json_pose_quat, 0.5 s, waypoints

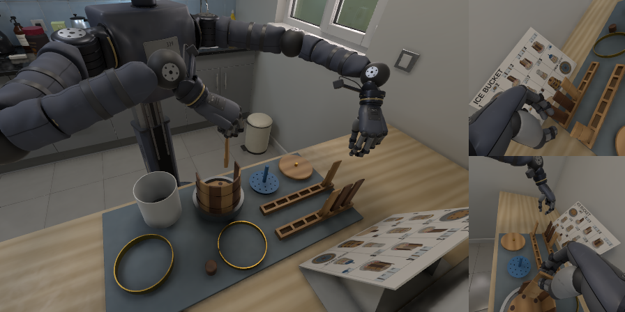R 464 -45 1186, -15 26 -95, 82 57 3, 3, tips 15 38 125, 24 55 126, 6 56 125, -10 42 56, -22 41 51. L 718 265 1102, 0 -1 -100, -64 77 0, 18, tips 15 -30 125, 24 -64 126, 6 -63 125, -10 -40 66, -21 -39 59. Base. Camera 802 -388 1530, -50 55 -67, 72 70 5
{"right": {"position": [0.464, -0.045, 1.186], "rotation": [0.127, -0.455, -0.877, -0.084], "gripper": 0.003, "thumb": [0.015, 0.038, 0.125], "index": [0.024, 0.055, 0.126], "middle": [0.006, 0.056, 0.125], "ring": [-0.010, 0.042, 0.056], "little": [-0.022, 0.041, 0.051]}, "left": {"position": [0.718, 0.265, 1.102], "rotation": [0.001, 0.339, -0.941, 0.002], "gripper": 0.018, "thumb": [0.015, -0.030, 0.125], "index": [0.024, -0.064, 0.126], "middle": [0.006, -0.063, 0.125], "ring": [-0.010, -0.040, 0.066], "little": [-0.021, -0.039, 0.059]}, "base": [0.000, 0.000, 0.000]}

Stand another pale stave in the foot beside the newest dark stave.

{"right": {"position": [0.387, -0.108, 1.103], "rotation": [0.137, -0.422, -0.892, -0.079], "gripper": 0.000, "thumb": [0.016, 0.047, 0.122], "index": [0.022, 0.049, 0.124], "middle": [0.006, 0.053, 0.124], "ring": [-0.011, 0.042, 0.056], "little": [-0.021, 0.041, 0.052]}, "left": {"position": [0.718, 0.266, 1.101]}}
